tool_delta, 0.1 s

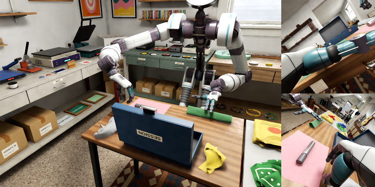R -109 538 1091, 0 100 0, 84 0 -55, 44, tips 21 26 153, 30 90 155, 6 90 154. L 446 675 1107, -19 87 -45, 37 49 79, 119, tips 154 -2 40, 37 -175 122, 6 -187 129. Base. Camera 1456, -1 42 91, 100 2 0

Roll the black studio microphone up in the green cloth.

R500500501500500500501t500500500i500500500m500500500 L499496502500500501499t500500500i500497497m500500500 B500500500
